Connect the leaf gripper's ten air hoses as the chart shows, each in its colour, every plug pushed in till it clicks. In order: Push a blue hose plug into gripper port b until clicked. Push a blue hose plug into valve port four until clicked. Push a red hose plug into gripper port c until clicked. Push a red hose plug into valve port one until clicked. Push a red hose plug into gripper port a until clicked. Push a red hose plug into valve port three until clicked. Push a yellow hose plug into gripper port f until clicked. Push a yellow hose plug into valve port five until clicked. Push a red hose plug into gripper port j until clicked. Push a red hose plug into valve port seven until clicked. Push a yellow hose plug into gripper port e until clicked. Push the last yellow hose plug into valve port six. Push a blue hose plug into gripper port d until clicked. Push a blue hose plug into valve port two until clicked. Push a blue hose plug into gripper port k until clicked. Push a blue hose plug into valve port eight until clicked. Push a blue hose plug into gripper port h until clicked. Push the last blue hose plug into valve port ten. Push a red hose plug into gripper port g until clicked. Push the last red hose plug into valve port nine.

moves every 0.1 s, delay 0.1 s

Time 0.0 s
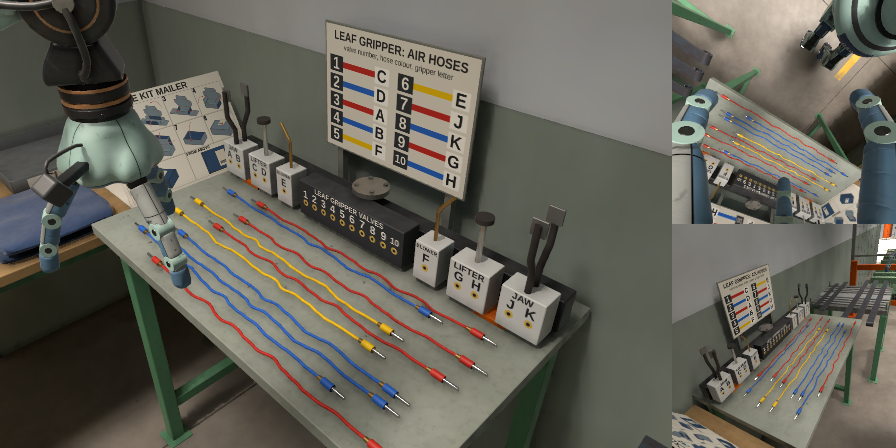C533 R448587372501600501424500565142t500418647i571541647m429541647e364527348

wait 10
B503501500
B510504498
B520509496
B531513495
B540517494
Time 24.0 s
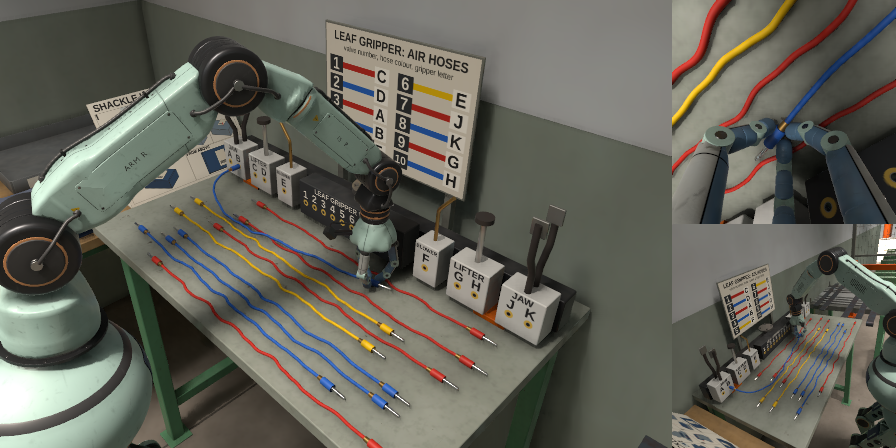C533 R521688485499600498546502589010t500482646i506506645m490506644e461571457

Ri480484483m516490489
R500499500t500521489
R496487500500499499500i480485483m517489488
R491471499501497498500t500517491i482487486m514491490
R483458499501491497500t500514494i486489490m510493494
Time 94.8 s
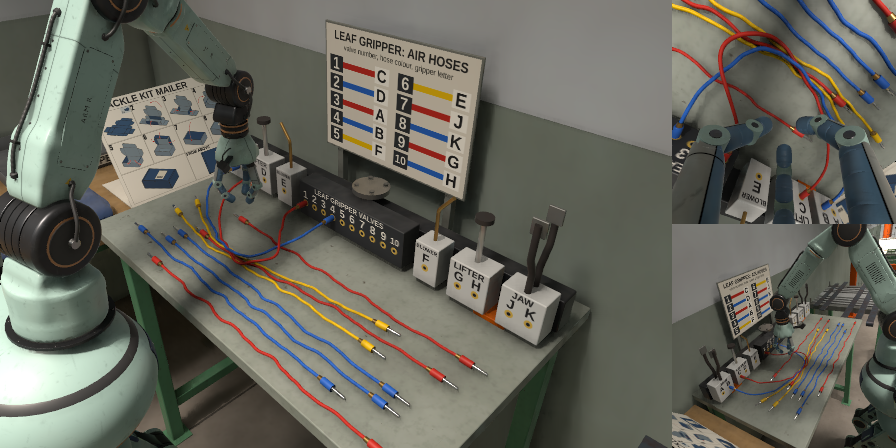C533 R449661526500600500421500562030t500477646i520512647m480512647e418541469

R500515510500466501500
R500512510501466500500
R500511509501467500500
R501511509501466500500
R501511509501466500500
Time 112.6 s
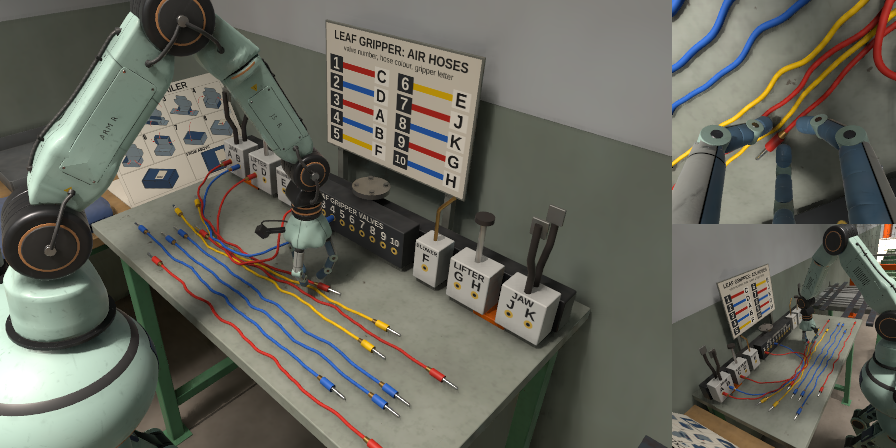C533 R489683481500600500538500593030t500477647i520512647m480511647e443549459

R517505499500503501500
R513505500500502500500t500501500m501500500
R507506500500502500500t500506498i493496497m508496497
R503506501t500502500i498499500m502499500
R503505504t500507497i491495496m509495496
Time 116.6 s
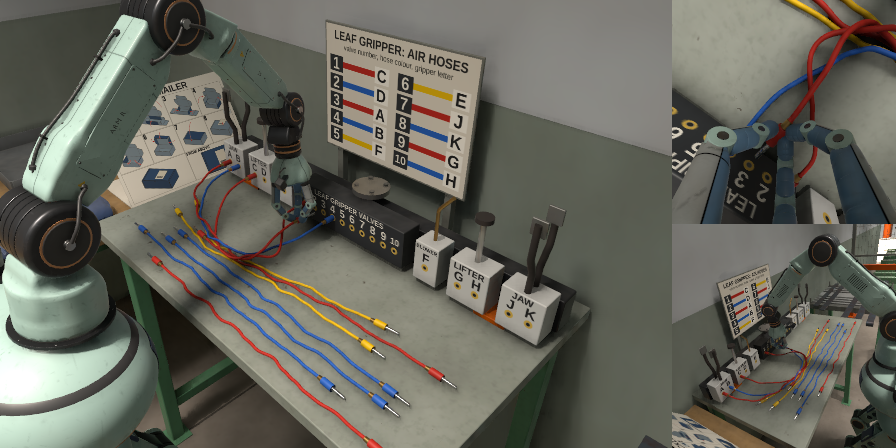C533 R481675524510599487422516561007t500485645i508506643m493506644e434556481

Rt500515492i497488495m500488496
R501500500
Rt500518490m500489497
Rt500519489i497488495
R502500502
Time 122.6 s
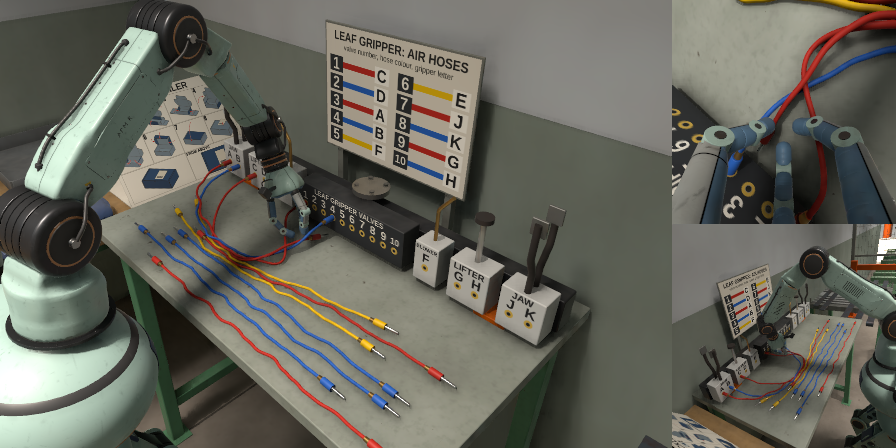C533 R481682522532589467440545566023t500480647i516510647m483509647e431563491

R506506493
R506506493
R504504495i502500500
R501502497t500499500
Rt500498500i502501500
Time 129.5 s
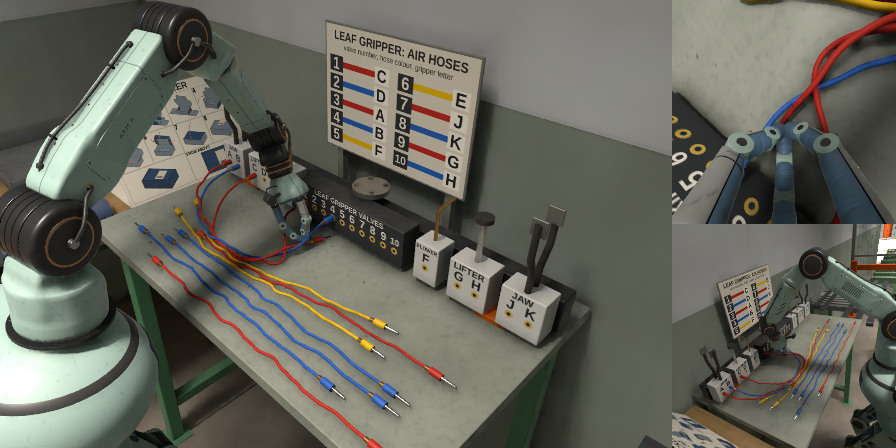C533 R483685520532589467440545566000t500494648i506504649m494504649e433564490

R500497500t500484499i512506498m488506498
Rt500480499i517510498m483510498
Rt500480500
R500501499t500485500i512507501
Rt500489500i509504501
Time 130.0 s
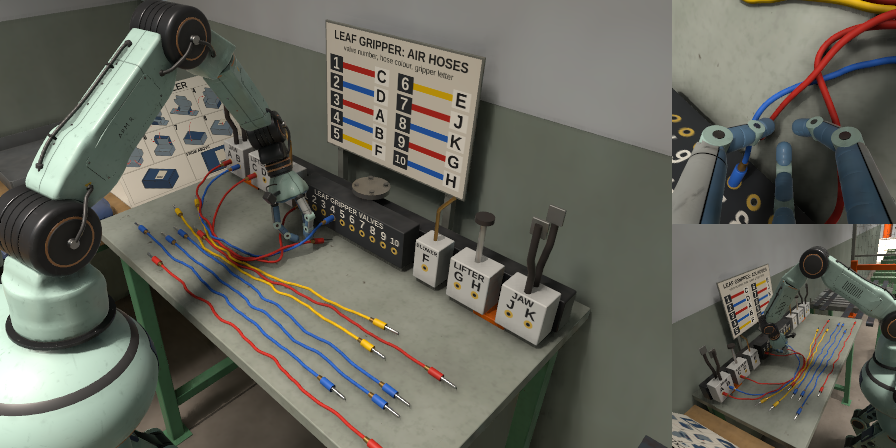C533 R483683520532589468440545566028t500478646i518511646m481511646e433563490

R499502497t500491500
R499502497t500493501i505502500
R499502497i503501500
R499502497t500496502i502500500
R499503497t500497502
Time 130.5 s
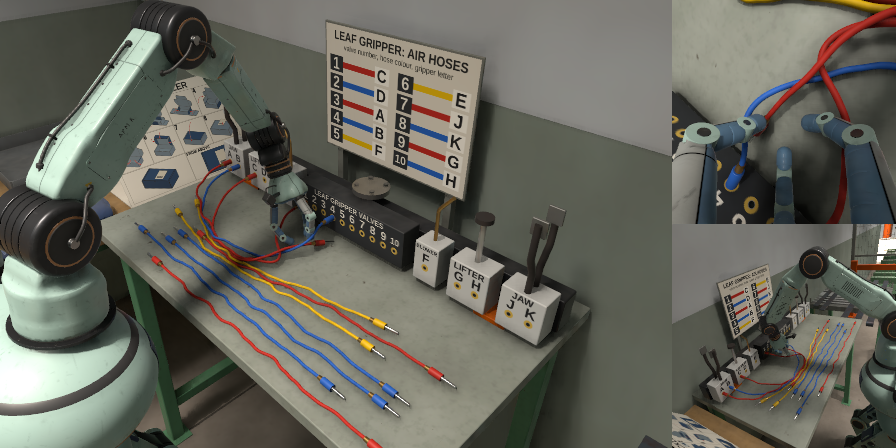C533 R483684520532589468440545566041t500470645i525515646m477514646e433564490

R499502497t500498502
Rt500499502i501499501
Rt500499502i500498501
Rt500500501
hold
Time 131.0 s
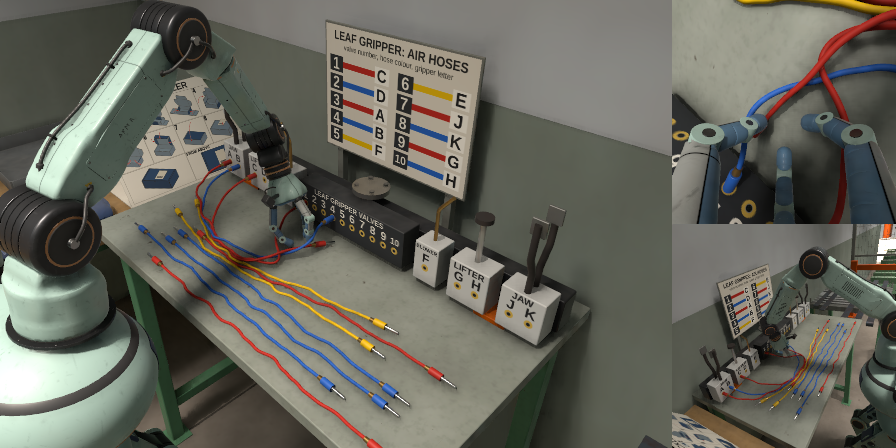C533 R482685519532589468440545566040t500471647i525514647m477514646e433564490

Ri500499500
R501500498t500501500i499499500
R504499494504503503500t500505499i495497498m504497499
R507498490508505506500t500502500i498499500m502499501
R508499488511507507500t500503499i495497498m504497499
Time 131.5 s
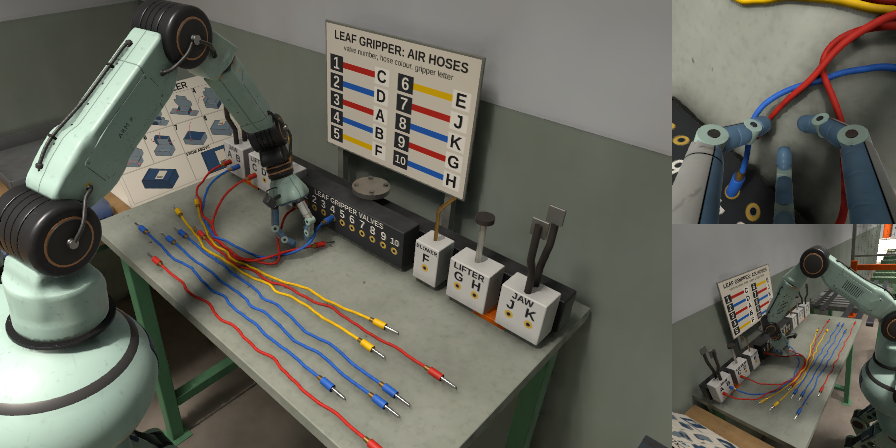C533 R483685518528591470440541569031t500478646i521512646m479512646e433563489

R506501488512508508500t500497501i501501501m500500501
R504505490512508508500t500495502
R502508493511507507500t500493502
R501506495507504505500t500492503
Rt500492503
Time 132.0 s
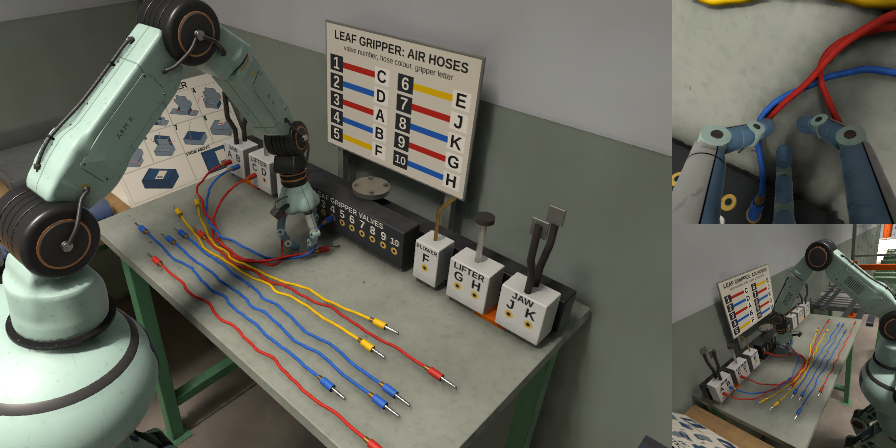C533 R485687514513598487446519582029t500480645i521512647m479512647e439559481

Rt500491503
Rt500491503
Rt500491503
Rt500491503
Rt500491503
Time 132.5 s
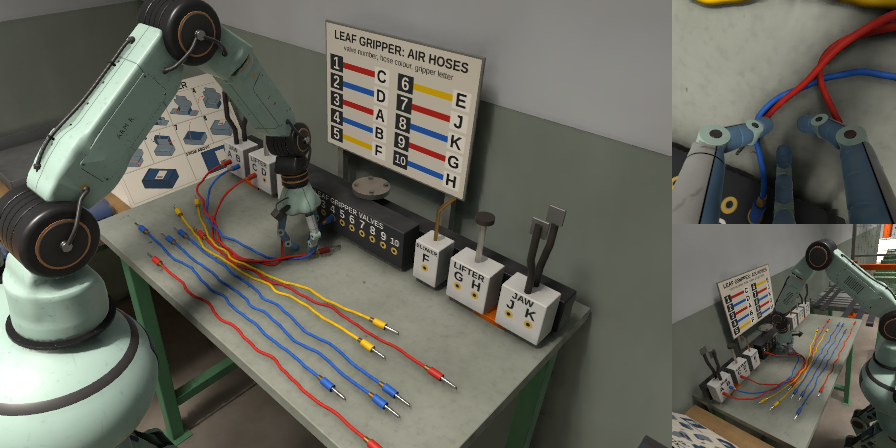C533 R485687514512598488446517582031t500478646i521512647m479512647e439559480

Rt500491503
Rt500490502
hold
hold
hold
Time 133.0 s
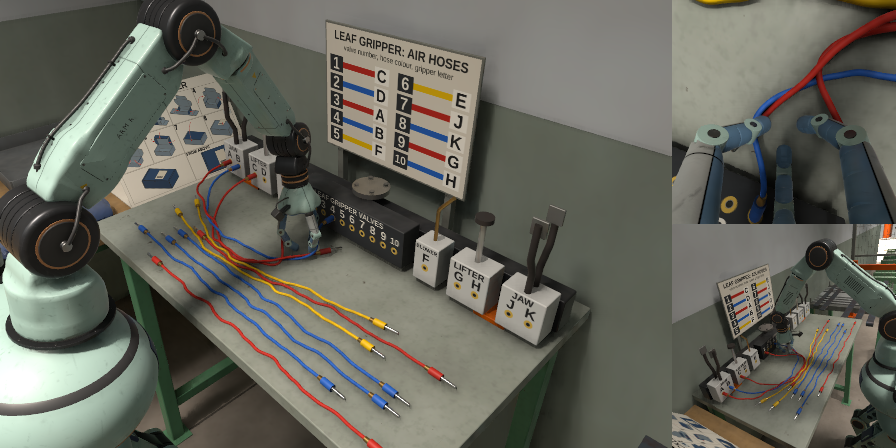C533 R485687514513598488446517582033t500476646i521512647m479512647e439559480

hold
R497494500501500500500
R494485503502499500500
R490478502504498501500
R487474498506497502500t500497501
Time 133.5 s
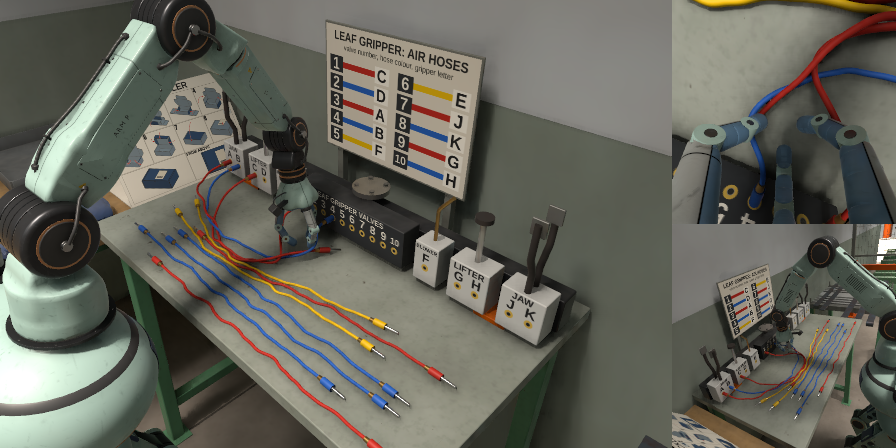C533 R483682515513599490444515582036t500470648i521512647m479512647e437557479

R484477491506498504500t500500501
R482484484505499506500t500501500
R481493480504500507500t500501500
R483499481502500506500t500505499
R487502485500500505500t500505499
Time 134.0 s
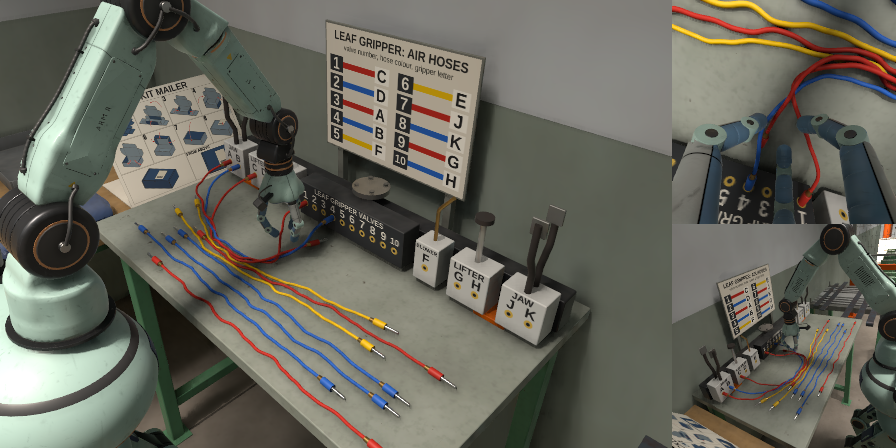C533 R474674509504600500442503581036t500471648i521512647m479512647e431546469

R490502489500500504500
R495501495t500502499
hold
hold
R500500500
R499500499500501500500t500501500i499499500m501499500
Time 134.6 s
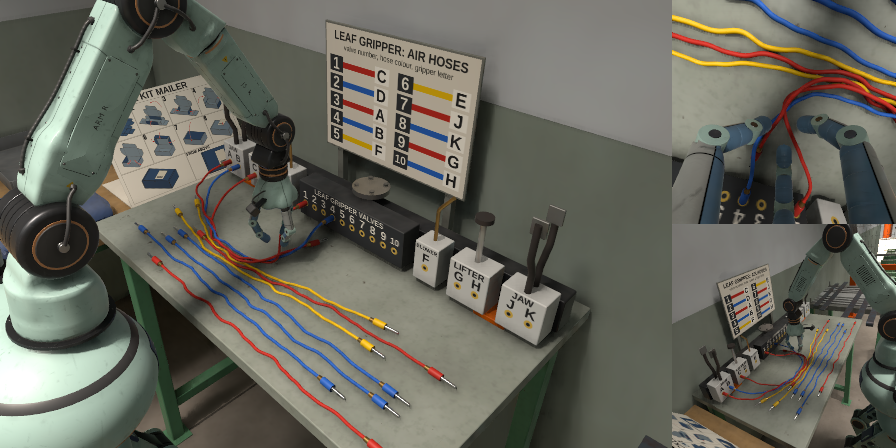C533 R470675505500600500441500581032t500476647i521512647m479512647e431545467

R498501497500508500500t500504499i495497498m505497498
R497502495500516500500t500503500i497498500m503498500
R497502494500523500500t500504499i495497498m505497498
R496502494501529499500t500499500i501501500m499500500
R496502494501531499500t500500501i500500501m499500500
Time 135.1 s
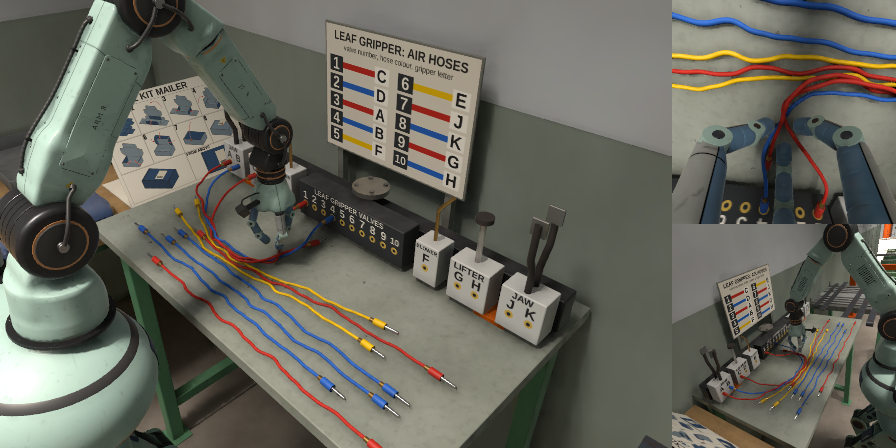C533 R469675503500600500465500594023t500480646i517510646m483509646e430544466

R496503494501531499500t500499501i501501501
R497504494501532500500
R498505495501531500500
R498506497501529500500
R499507499501525500500
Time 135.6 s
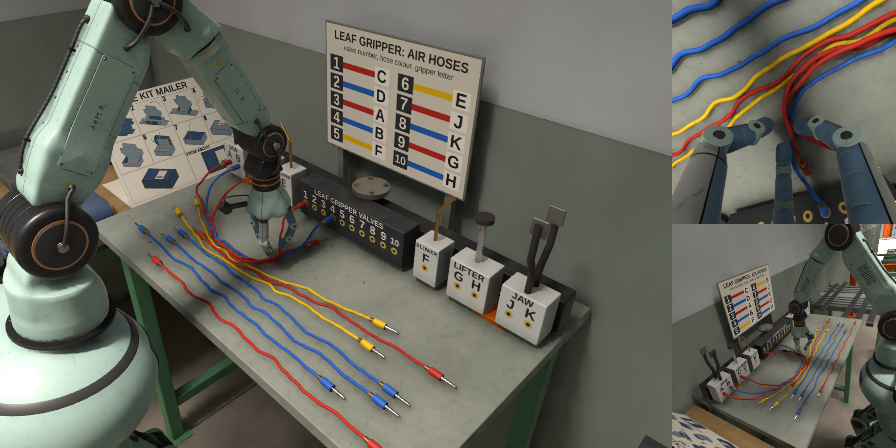C533 R468677500502600502524498597025t500479647i518510646m482510646e430543465

R500508500499517501500
R500508500498509503500
R500509500499504502500
R500510499t500501499m500501500
R500509500t500505498i496497498m504498498
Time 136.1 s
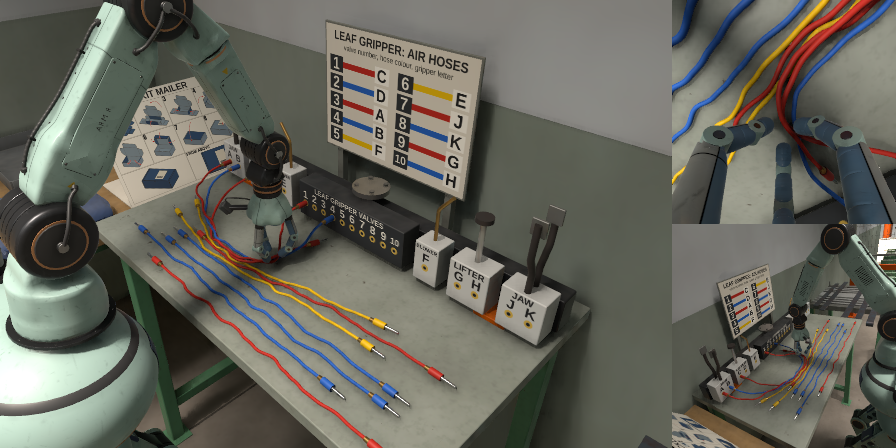C533 R467682500500600500545500589025t500479647i518510646m482510646e433546467

R500507500t500505500i496498500m503499501
R500504500
Rt500503501i498499501m502499501
R500500500t500505500i497498500m504498500
Rt500505500i496497500m505497500
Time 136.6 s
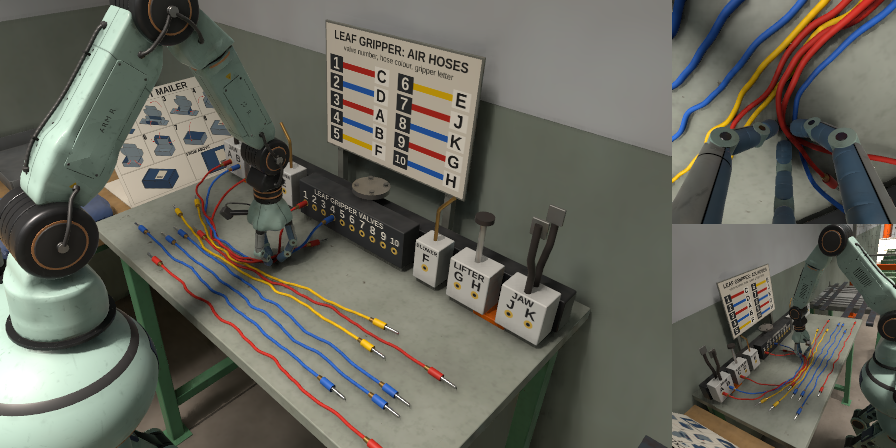C533 R467685500500600500545500589016t500485647i514508646m485508647e434548469

Rt500505500i496497500
Rt500505500i496498500m505497500
Rt500506500i495497500m505497500
Rt500507499i495496499m506497499
Rt500503499i494495499m507496499
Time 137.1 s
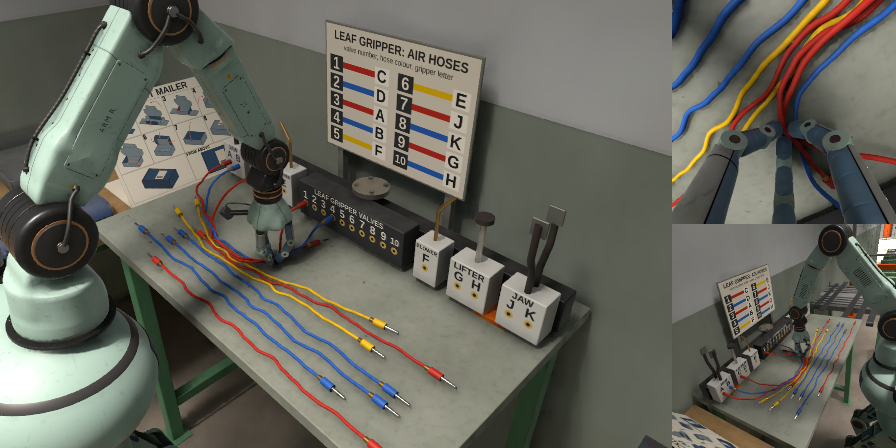C533 R467685500500600500545500589008t500490648i511507648m489506648e434548469

Rt500503498i497497498m508495498
Rt500506497i496496497m505497497
Rt500511495i490494494m510495494
Rt500515493i485490491m514492490
Rt500516492i482488489m517491489
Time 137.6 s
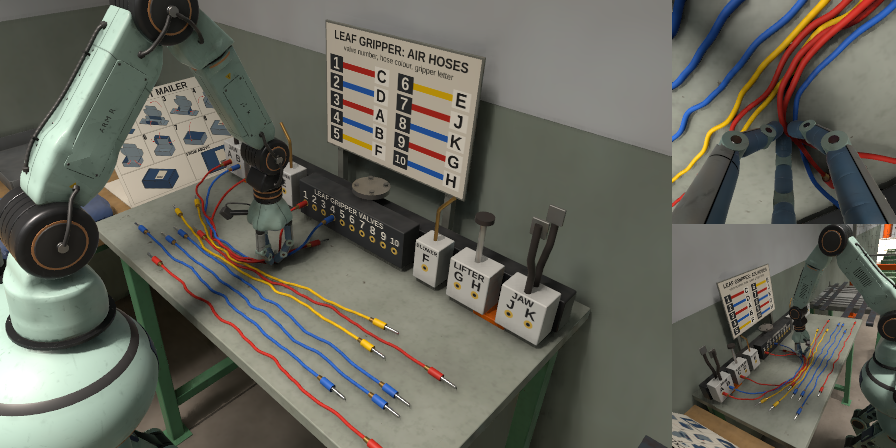C533 R467685500500600500545500589005t500491648i510507648m491504648e434548469

Rm517491489
hold
hold
hold
hold
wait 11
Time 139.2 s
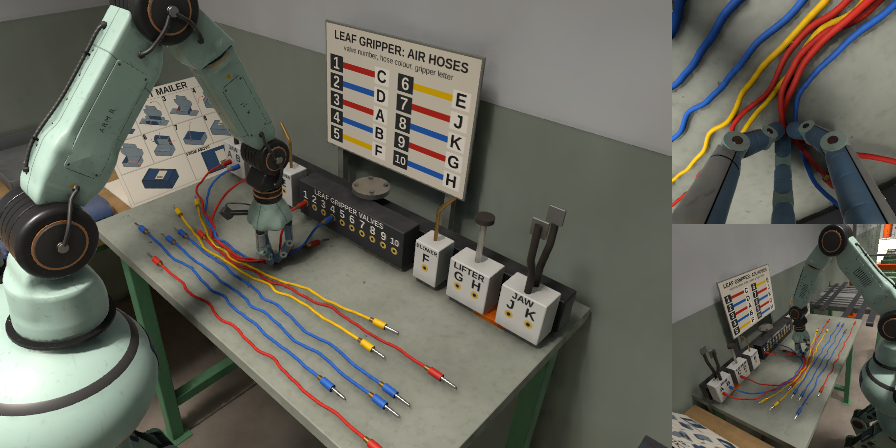C533 R467685500500600500545500589003t500492648i509507648m492503648e434548469

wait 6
R495497502500497500500
R489493503500493500500
R484489501499491500500
R483486498500491500500
R485481498500493501500
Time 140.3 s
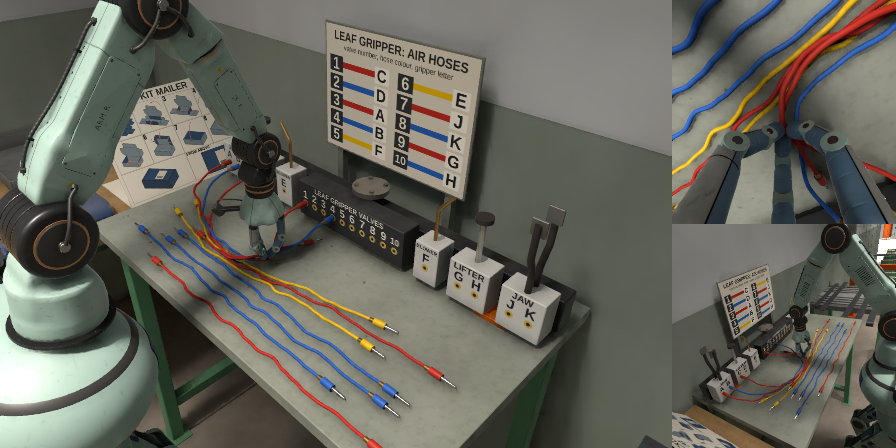C533 R462681500500600500536500593003t500492648i509507648m491503648e431545468

R488476499500496501500
R494471499500501500500
R500468498500506500500
R506471497500510500500
R509477497499512500500
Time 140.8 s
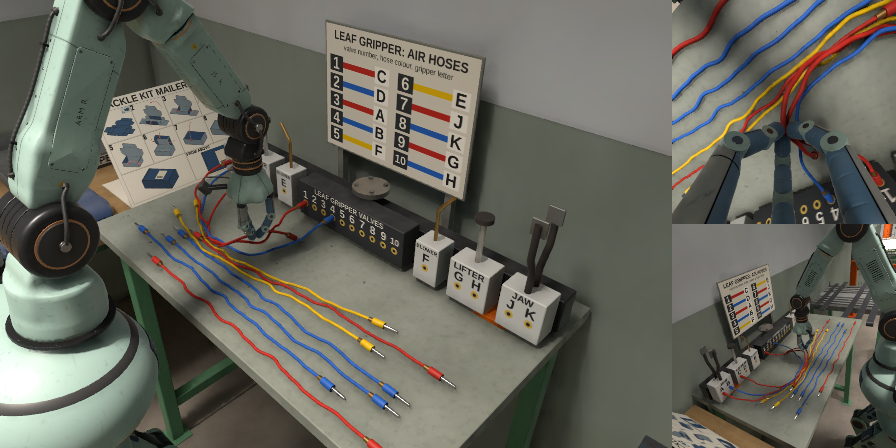C533 R459666499500600500537500593003t500492648i509507648m491503648e421537459

R507487498499508501500
hold
R501500500500500500500
hold
hold
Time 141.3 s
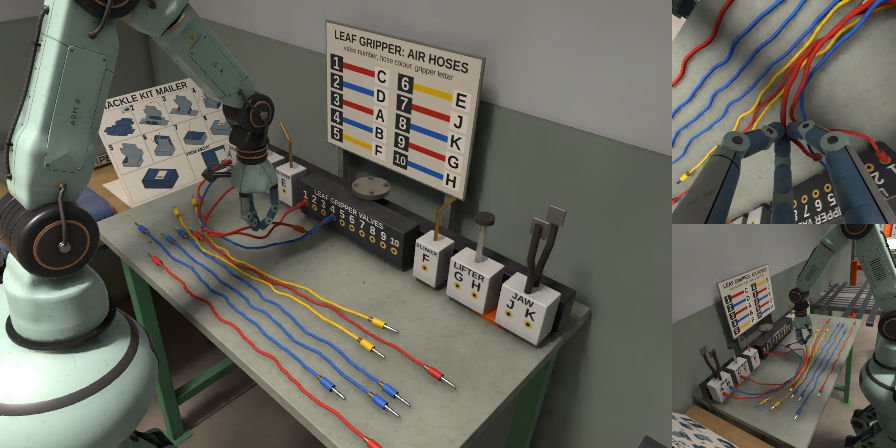C533 R461662498499600500545500589003t500492648i509507648m491503648e419535456

hold
hold
hold
R499490500502500498500
R499479500504501496500
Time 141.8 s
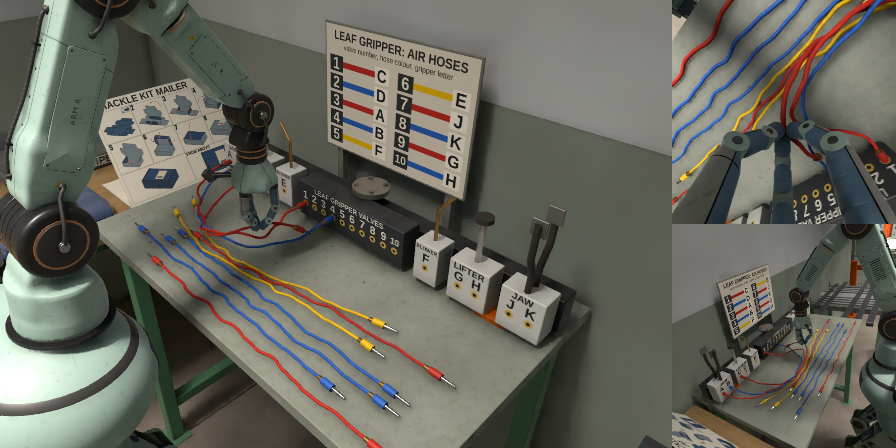C533 R461662498499600500545500589003t500492648i509507648m491503648e419535456

R502471496506505494500
R508472493508511493500
R516486489506519495500
R522504487504524498500
R522520490503525500500
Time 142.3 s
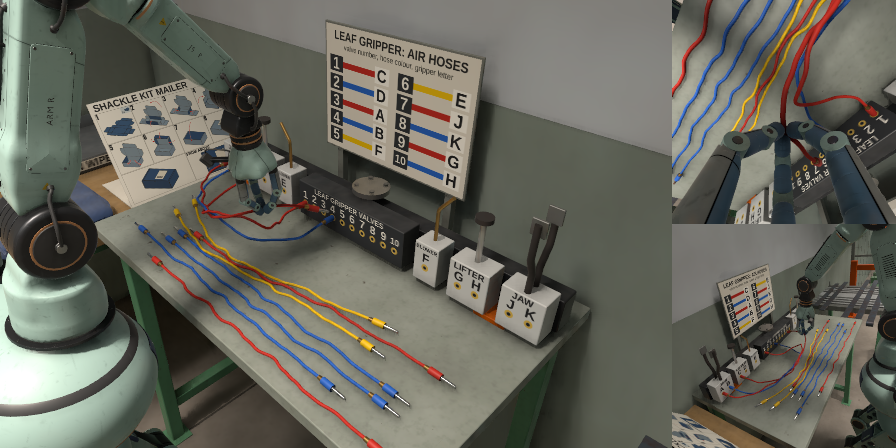C533 R466650495511599510562486577003t500492648i509507648m491503648e410530446

R519529495502525501500
R513535499501523502500
R509538501500519503500
R505540503498512505500
R502539504496505505500
